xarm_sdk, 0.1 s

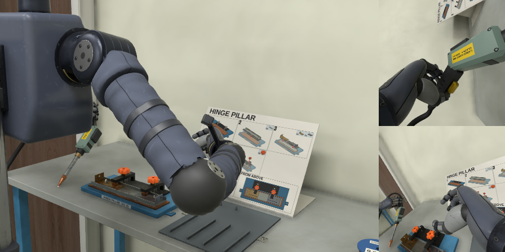R 419 -165 220, -1 94 -35, 93 13 34, 30, tips 15 16 124, 15 77 125, 6 44 74, -10 40 66, -22 39 59. L 482 403 187, 82 27 -50, -48 80 -36, 31, tips 15 -24 124, 21 -70 125, 4 -68 125, -13 -66 122, -28 -88 110. Base. Camera -451 -894 535, 74 63 -23, 65 -76 3
right.set_servo_cartesian([419.5, -165.2, 220.1, 135.7, -61.2, 138.6])
right.set_gripper_position(262)
right.move_thumb(15.2, 16.1, 124.0)
right.move_index(15.4, 77.5, 125.3)
right.move_middle(6.2, 43.9, 74.1)
right.move_ring(-9.7, 40.2, 65.8)
right.move_little(-21.7, 39.4, 59.4)
left.set_servo_cartesian([482.4, 403.2, 186.6, -144.1, 52.2, -119.3])
left.set_gripper_position(271)
left.move_thumb(14.9, -23.6, 124.1)
left.move_index(21.3, -70.4, 125.4)
left.move_middle(3.8, -68.0, 125.2)
left.move_ring(-12.7, -65.8, 121.7)
left.move_little(-27.9, -87.9, 109.7)
base.move(0.0, 0.0, 0.0)

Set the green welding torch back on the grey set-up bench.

right.set_servo_cartesian([419.4, -165.6, 219.9, 135.6, -61.2, 138.7])
right.set_gripper_position(256)
right.move_thumb(15.3, 16.2, 124.0)
right.move_index(15.6, 77.1, 125.7)
right.move_middle(6.2, 43.9, 74.4)
right.move_ring(-9.8, 40.4, 65.4)
right.move_little(-21.4, 39.7, 59.3)
left.set_servo_cartesian([503.1, 402.7, 154.1, -153.9, 49.7, -127.0])
left.set_gripper_position(135)
left.move_thumb(11.4, -54.1, 113.1)
left.move_index(20.5, -53.7, 120.8)
left.move_middle(4.3, -60.8, 122.8)
left.move_ring(-12.6, -63.8, 121.0)
left.move_little(-27.9, -88.9, 109.7)
base.move(0.2, 0.0, 0.0)
